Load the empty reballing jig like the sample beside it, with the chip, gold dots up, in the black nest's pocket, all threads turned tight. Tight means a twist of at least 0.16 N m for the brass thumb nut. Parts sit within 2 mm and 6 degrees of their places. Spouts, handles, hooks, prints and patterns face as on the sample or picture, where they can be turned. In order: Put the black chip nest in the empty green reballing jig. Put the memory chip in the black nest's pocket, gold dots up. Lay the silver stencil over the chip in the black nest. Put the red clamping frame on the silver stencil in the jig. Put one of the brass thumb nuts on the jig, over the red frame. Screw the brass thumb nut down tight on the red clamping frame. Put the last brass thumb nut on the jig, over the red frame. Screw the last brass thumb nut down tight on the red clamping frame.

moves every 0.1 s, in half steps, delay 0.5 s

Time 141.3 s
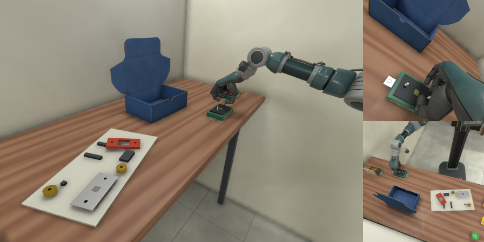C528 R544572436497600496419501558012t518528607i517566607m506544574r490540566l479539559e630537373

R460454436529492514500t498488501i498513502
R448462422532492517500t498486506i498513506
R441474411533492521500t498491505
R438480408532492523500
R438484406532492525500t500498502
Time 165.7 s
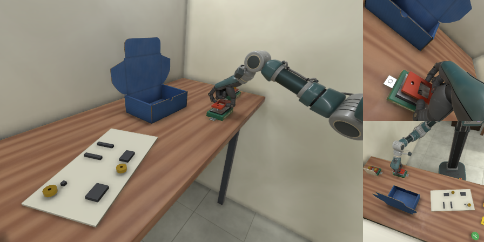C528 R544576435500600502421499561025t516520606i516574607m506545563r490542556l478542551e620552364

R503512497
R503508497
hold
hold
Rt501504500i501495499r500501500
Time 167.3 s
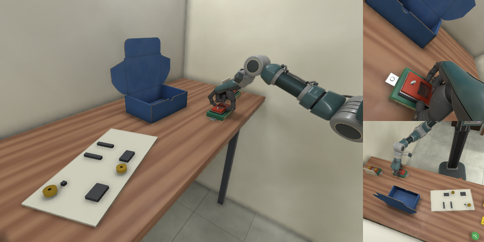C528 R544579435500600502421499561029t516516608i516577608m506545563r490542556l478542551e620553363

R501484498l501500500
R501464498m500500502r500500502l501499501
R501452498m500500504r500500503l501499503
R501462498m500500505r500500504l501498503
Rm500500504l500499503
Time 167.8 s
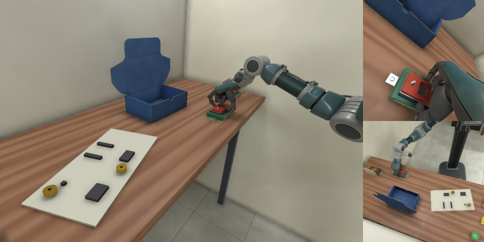C528 R544579435500600502421499561032t515515608i516580609m506544567r490541558l478541554e620553364

Rm500500503r500500503
Rl500500502
Rr500500502
Rt500499501i499501502
Rt501495507i499506509
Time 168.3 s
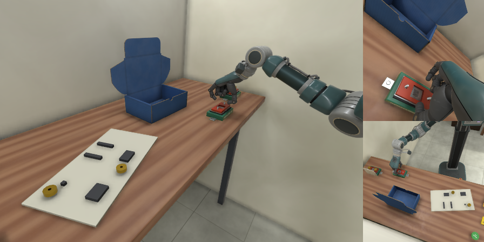C528 R544572435500600502421499561032t515515608i516580609m506543573r490540563l479539558e620551366

Rt504487514i499516515
Rt500479514i500520512
Rt498480508i501515506
Rt499486501i501509500
Rt499493499
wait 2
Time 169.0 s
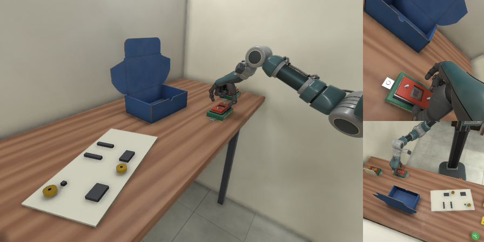C528 R544572435500600502421499561047t518506619i514592622m506543574r490540565l479539559e620551366

hold
R490476480511498506500t500505501i500490501
R476456463523494512500t500511502i500485502
R461452441532492517500t500516501i500485501
R450464427534490519500t500513500i500487500
R445474419533490521500t500510500i500489500
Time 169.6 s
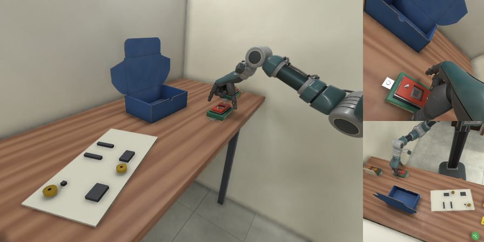C528 R544572435500600502421499561072t515488623i515605624m506543574r490540565l479539559e620551366

R443480418532490523500t500511500i500488500
R441484417532490525500t500513500i500488500
R442490415529488526500t500511500i500495500
R440492413527486528500t500509500i500495500
R439494410524486529500t500501500i500495500
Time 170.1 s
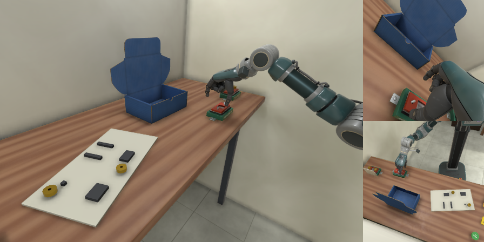C528 R534563422486595527419474553043t515505624i515584625m506543574r490540565l479539559e622559356

R435496409522486530500i500497500
R432498406516486528500t500502500
R429500407502484520500t500505499i500496499
R427498409491484508500t500502500i500501500e451518465
R428500413481484494500t500501500i500501500e433514486
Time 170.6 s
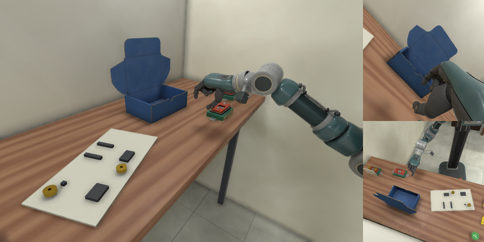C528 R518560403463580546424445535023t515519625i515573626m506543574r490540565l479539559e620570337

R428500413476484484500e427506516
R430502418472486476500e427498543
R435504424473488472500e415492541
R436506426475490468500
R436508424477490467500e401482531
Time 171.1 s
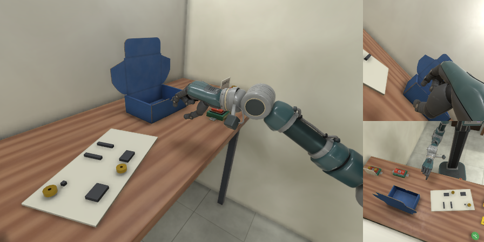C528 R501560383447573543429434525021t515521624i515570625m506543574r490540565l479539559e613575325

R436510426480490466500e405474538
R439516429482490465500e405470532
R438524431483490463500e408464531
R444532433487490464500e414464518
R457538450489492469500e433472505
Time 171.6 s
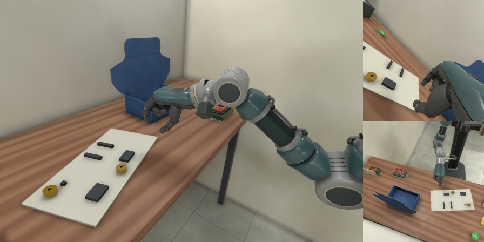C528 R482562360465592517413461530021t515521624i515572625m506543574r490540565l479539559e587574331

R473538466491494476500e456480505
R489524484496496486500e479488508
R497508495499498496500e494494506
Re499500502
hold
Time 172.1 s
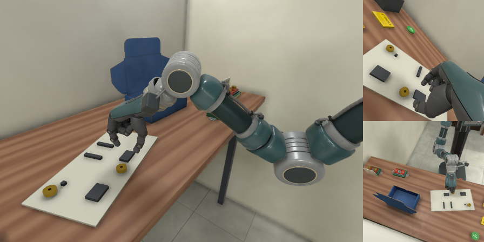C528 R468570344494600502403494525021t515521624i515572625m506543574r490540565l479539559e566566337

hold
R499516496
R500534494
R502542494
R503532497
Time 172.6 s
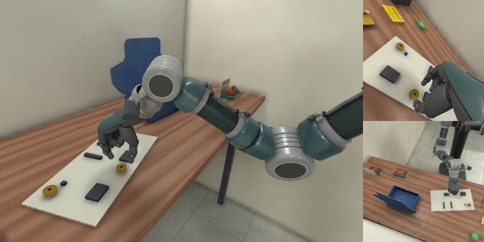C528 R467573342500600500403500524021t515521624i515572625m506543574r490540565l479539559e563565338

R503516497
hold
R501500498
hold
hold
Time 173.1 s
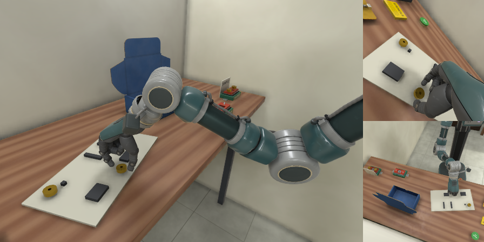C528 R467580342500600500403500524021t515521624i515572625m506543574r490540565l479539559e566567337

Rt500505500i500495500
hold
Rt500505500
Rt500504500i500494500
Rt500504500i500494500
Rt499504500i500494500
Rt499504500i500492499
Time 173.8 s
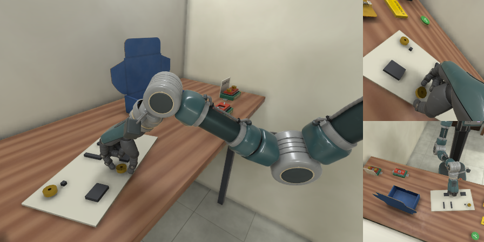C528 R467581342500600500403500524017t515524624i515570626m506543574r490540565l479539559e566567337

Rt499500500i500495499
Rt501504499i501492498
Rt501509497i502489497m500500497r500500498l500501498
Rt502513496i502487496r500500497l501500497
Rm500500497l501501497
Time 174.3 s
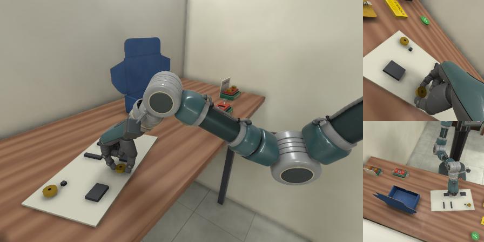C528 R467580342500600500403500524011t515529625i515566626m506543574r490540565l479539559e566567337

R501496496i502486496m500500497r500500497l501501497
R501488496t500511497m500500497r500500497
R501476498m500500497l500500498
R501464498m500500497r500500497l500500498
R501468498
R501480498m500500497r499501497l500501498
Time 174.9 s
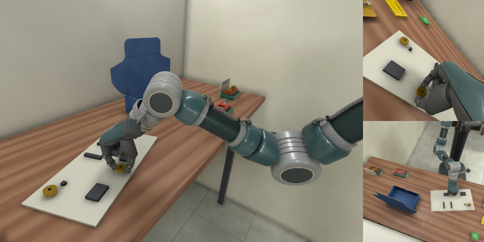C528 R467581342500600500403500524009t516530624i515565626m506544571r490540563l479540557e566567337

hold
Rm500500497l500501498
hold
R503496499m500501498r500501499
R510478509500498500500
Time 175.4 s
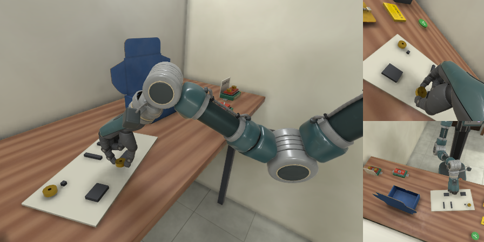C528 R467575342500600500403500524009t516530624i515564626m506544566r491540559l479540553e564565337

R522458524500494500500
R541450549500490500500
R557456569500488500500
R568464581498488499500
R569472584498488499500
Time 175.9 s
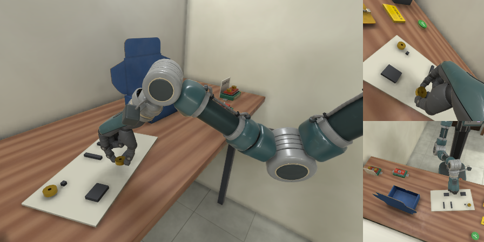C528 R467574342500600500403500524009t516530624i515564626m507544563r490542557l478541551e564565338

R571478584501488498500
R571482586501488498500
R572484587500488500500
R572488587500488500500
R572490587500488500500e554482535
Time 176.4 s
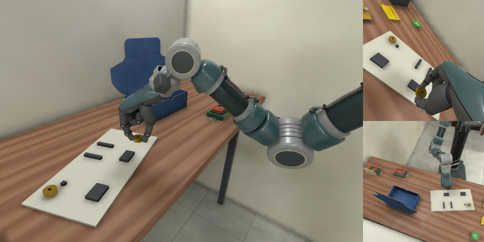C528 R480564357500600500401500515010t516530624i515564626m507545562r490542556l478541551e572562350

R571492586500488500500e549482531
R572496587501486498500e547480530
R573496585501486498500
R572496587501488498500
R572498587500488500500
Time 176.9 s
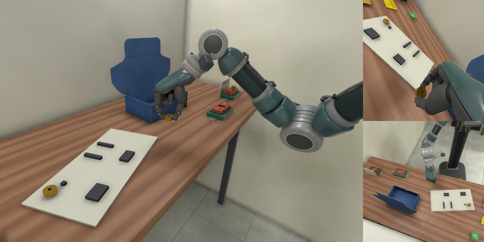C528 R496560377500600500400500505010t516530624i515564626m507545562r490542556l478541551e585559360

R572500587500488500500
R575502586501488498500
R573504585501488498500
R573506585501488498500e517466527
R573510585500488500500
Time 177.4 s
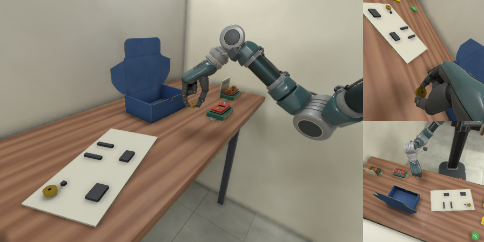C528 R514559399500600500400500494010t516530624i515564626m507545562r490542556l478541551e597554367

R573512585500486500500
R570518582501488498500
R563524571501488498500
R542532545
R523532520500494500500
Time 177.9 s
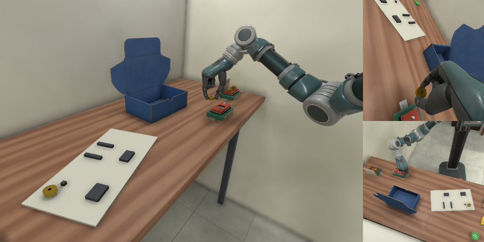C528 R534560424500600500402500482010t516530624i515564626m507545562r490542556l478541551e605545375

R507522504
hold
hold
hold
R501500496
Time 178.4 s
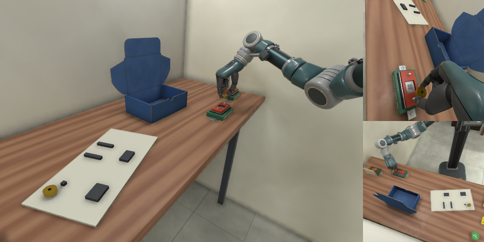C528 R548567441500600499404500473010t516530624i515564626m507545562r490542556l478541551e606537380

R501504496
R501506496
R501506496
R501504496
R501504496
hold
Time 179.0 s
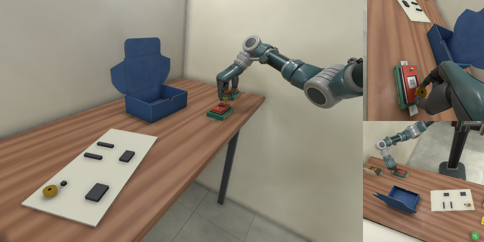C528 R548569442500600499404500472010t516530624i515564626m507545562r490542556l478541551e605537380

hold
hold
R501500496
R501502496502502501500
R501504496502510501500
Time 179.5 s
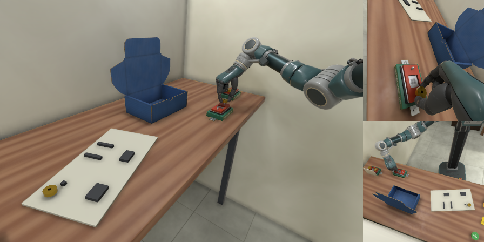C528 R548571442500600499404500472010t516530624i515564626m507545562r490542556l478541551e605537380

R499500496502524501500
R499500496501558498500
R499500496501586498500
R501500496502568501500
hold
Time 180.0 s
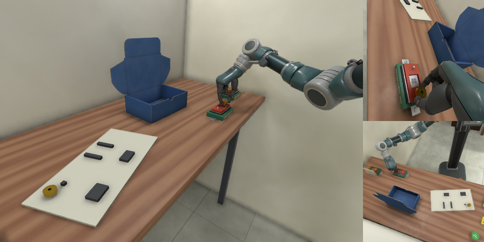C528 R548572442500600500403500474010t516529624i515563626m507545562r490542556l478541551e606538379

R501500498
R501498498500500500500
hold
hold
Rt501506499i501494499
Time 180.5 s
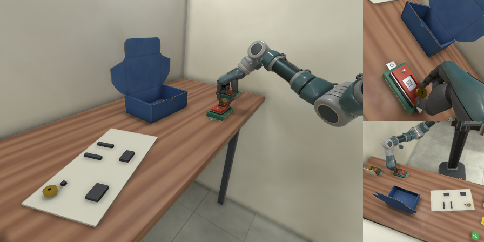C528 R548572441500600500402500520010t514529624i515563626m507545562r490542556l478541551e612547372

Rt499500500i500499500
Rt500499500i500501500
Rt500499500i500502500
Rt500498500i500502500
Rt500498500i500503500
Rt500493500i500507500m500499504r500499504l500499501
Rt501495500m500499506l500498505
Rm500501507r500497504
Rm500500506r500499505
Rm500500506
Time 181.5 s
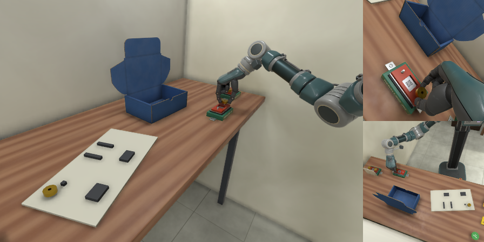C528 R548572442500600500402500520014t514526625i515566626m507545562r490542556l478541551e612547372

Rm500500502r500501503l501500502
R508498496m500500502r500500502
R516498497m500500502r500500502
R525498502m500500502l500500502
R529498516m500500501
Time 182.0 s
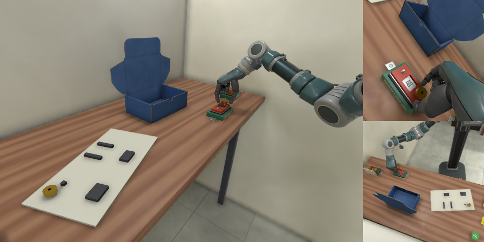C528 R548572442500600500402500520022t515521625i515572626m507544571r490539562l478539556e612547372

R532498517i500499499
R537498508i500496499
R538498487i500494499
R529498470
R509498459i501493499e509522478
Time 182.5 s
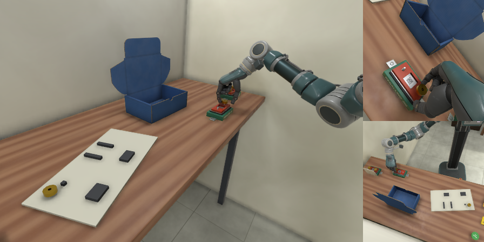C528 R551572442500600500402500520024t515521625i515575626m507544574r490540566l479539559e614547372

R488498454
R471500467t500501500i501499500
R462502487i501502501
R465500510i500503501
R476500528i500506501
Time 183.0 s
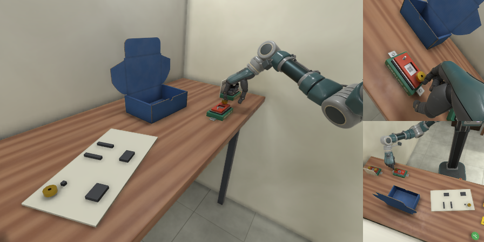C528 R559572442500600500402500521022t515521625i514572625m507544574r490540566l478539559e618549369

R493498535i499507501
R512498540i498507501
R529500526i498502500
R541496509i498499500
R538496487i499496499
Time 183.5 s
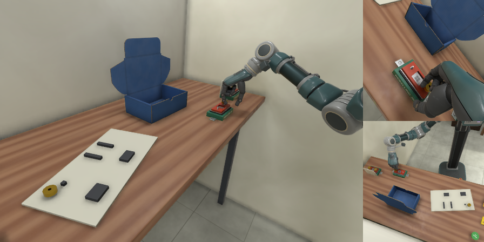C528 R552572437500600500402500520019t515521625i517566625m507544574r490540566l478539559e614549369

R527496469i500494499
R507498458i501493499
R488500454i501495500
R471500467
R462502487
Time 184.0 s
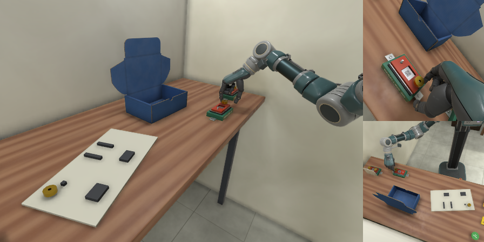C528 R556572444500600500402500520025t515521625i514578626m507544574r490540566l478539559e616547371

R463500509i500504501
R474500527i500507501
R492498537i499508501
R512498542i498507501
R529500528
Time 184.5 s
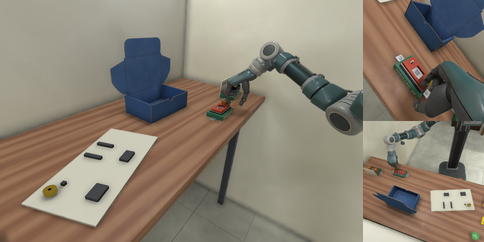C528 R557571437500600500402500521019t515521625i515568625m507544574r490540566l478539559e618551367

R539496509
R537496485i500497499
R525496468i500495499
R507498458i501494499
R488498454i502495500
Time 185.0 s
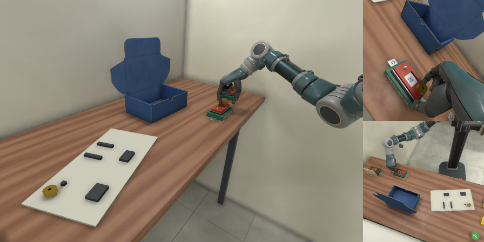C528 R552572443500600500402500520024t515522625i515577626m507544574r490540566l478539559e613546372

R471500467i501499500
R460502487
R463500509i500504501
R474500527i499507501
R492500537i499508501
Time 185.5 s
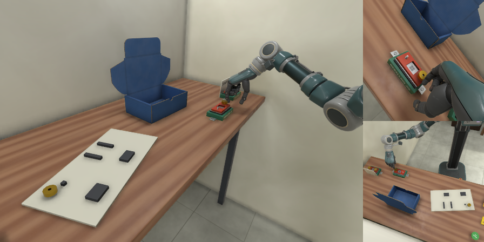C528 R559571440500600500402500521020t515521625i514570625m507544574r490540566l478539559e619550368

R512500540i498507501
R529498526i498502500
R539496509i499499500
R536496487i500497500
R525498468i501495500
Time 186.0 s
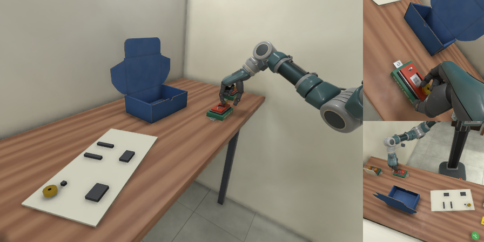C528 R551572439500600500402500520021t515522625i516572625m507544574r490540566l478539559e613548371

R507498458i501493500
R488498454i502493500
R470498465i501498500
R460500487
R463502509i500504500
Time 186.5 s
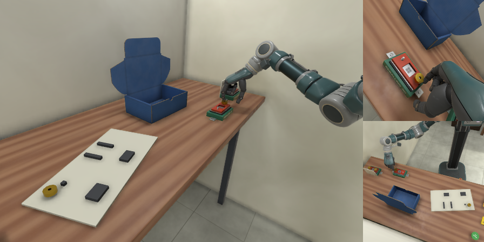C528 R558572443500600500402500521024t515521625i513578626m507544574r490540566l478539559e617548370

R474500527i500506501
R486500529i499507501
R497498522i498507501
hold
R503496499i499501499
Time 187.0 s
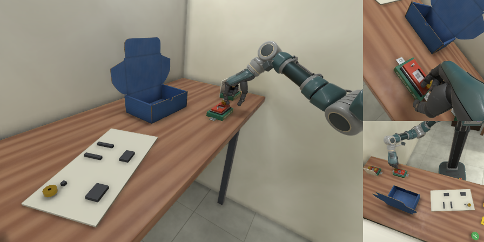C528 R553571436500600500402500520018t515521625i516566625m507544574r490540566l478539559e616550368

Ri499499499
R503498499i500498499
R511498510i500497500
R523498520i500496500
R534496513i500495500
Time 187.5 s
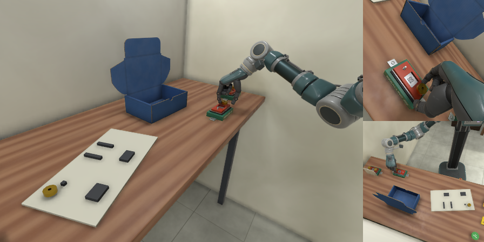C528 R551572441500600500402500520023t515522625i515576626m507544574r490540566l478539559e614547371

R537498495
R532498475i501494500
R520498465
R508500469i502494499
hold
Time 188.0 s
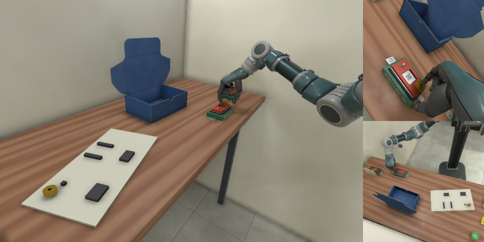C528 R553572444500600500402500520023t515521625i514576625m507544574r490540566l478539559e614546372

R499498496i500501500
Ri500503501
hold
R495498490i500503501
R484500478i499503500
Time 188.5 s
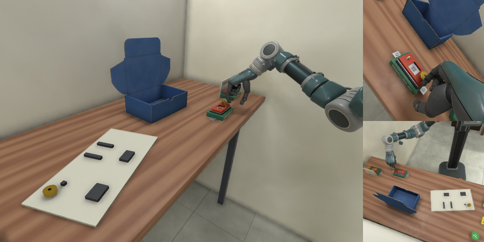C528 R559572440500600500402500521020t515521625i515570625m507544574r490540566l478539559e619549368

R472500476
R462500487i499505500
R464498507i499508501
R472498527i499511502
R477498532i498516502
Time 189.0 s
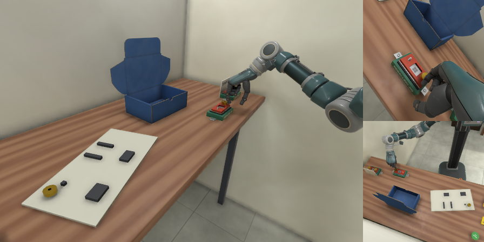C528 R559571439500600500402500520020t515522625i516569625m507544574r490540566l478539559e619549368

R475498530i496522503
R477496526i495527504
Ri493532504
Ri492536504
Ri493529501
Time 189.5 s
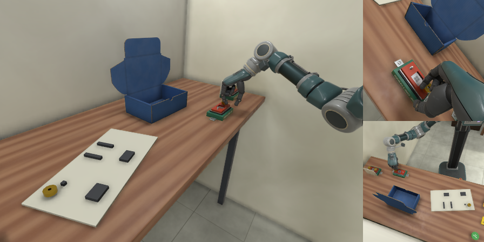C528 R552572437501600499402501519015t515522625i518559623m507544574r490540566l478539559e615549369

Ri501495500
Ri503485500
Ri503485500
hold
R502498494i501497500
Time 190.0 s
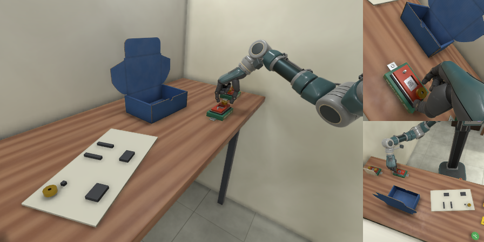C528 R548572442500600499402500520028t515522625i512587626m507544574r490540566l478539559e612547372

R503496492i500498500
Ri500499500
R504498495
hold
hold
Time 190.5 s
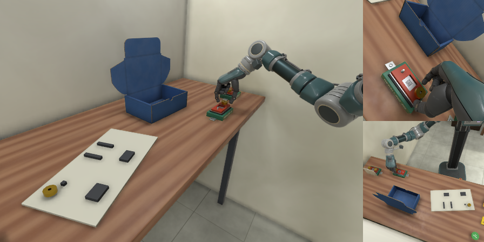C528 R549572442500600500402500520022t515521625i515574625m507544574r490540566l478539559e612547372

R498490493
R495484490
R497492495
R504506501
R507510504
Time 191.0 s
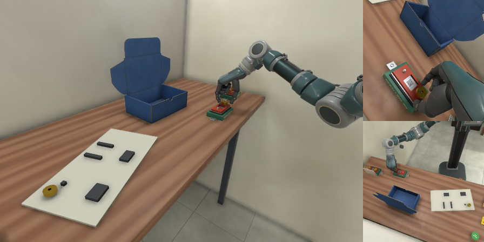C528 R549571441500600500402500520021t515522625i515573625m507544574r490540566l478539559e613547371

hold
hold
R501498496
hold
hold
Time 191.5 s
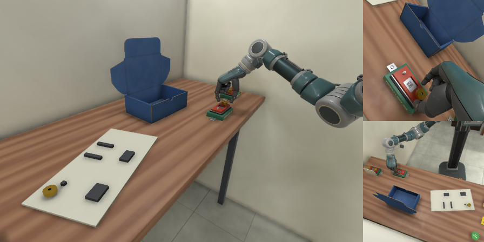C528 R549571441500600500402500520021t515522625i515573625m507544574r490540566l478539559e613547371

hold
R500500500
R499502504
hold
R500498500
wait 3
